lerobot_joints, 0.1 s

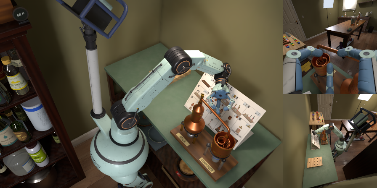R joints 11 37 85 -56 112 -100, 374 -269 1201, -73 -65 -18, -48 69 -55, 42, tips 0 -29 132, 25 14 133, -26 14 133. Torso joints 318. Base. Camera -357 -644 2157, 38 54 -75, 82 -57 0
{"j1.pos": 10.6, "j2.pos": 37.0, "j3.pos": 85.4, "j4.pos": -56.5, "j5.pos": 111.5, "j6.pos": -99.6, "grip.pos": 30, "thumb_x.pos": 0.0, "thumb_y.pos": -29.1, "thumb_z.pos": 132.1, "index_x.pos": 25.3, "index_y.pos": 14.2, "index_z.pos": 132.6, "middle_x.pos": -25.6, "middle_y.pos": 14.4, "middle_z.pos": 132.8, "t1.pos": 318.4, "forward.pos": 0.0, "left.pos": 0.0, "turn_left.pos": 0.0}

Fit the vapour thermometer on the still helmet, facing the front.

{"j1.pos": 6.7, "j2.pos": 37.5, "j3.pos": 82.3, "j4.pos": -51.4, "j5.pos": 112.7, "j6.pos": -92.0, "grip.pos": 30, "thumb_x.pos": 0.0, "thumb_y.pos": -29.3, "thumb_z.pos": 132.2, "index_x.pos": 25.5, "index_y.pos": 14.4, "index_z.pos": 132.7, "middle_x.pos": -25.7, "middle_y.pos": 14.6, "middle_z.pos": 132.3, "t1.pos": 318.4, "forward.pos": 0.0, "left.pos": 0.1, "turn_left.pos": 0.0}
